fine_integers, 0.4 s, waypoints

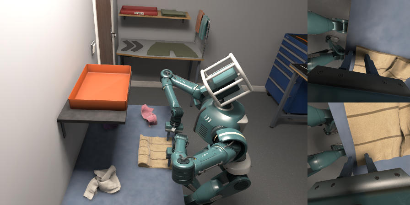R 270 -97 15, 9 7 -99, 100 -1 9, 35. L 278 112 15, 9 -7 -99, 100 0 9, 36. Base. Camera 463 979 1028, -5 -83 -56, -100 2 6
27026,-9742,1494,22247,21996,1790,3515,27823,11236,1511,21455,21348,209,3588,0,0,0

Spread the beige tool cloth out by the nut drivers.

27125,-9746,1302,22248,21971,1841,3118,27929,11234,1306,21459,21351,200,3096,-5,16,0
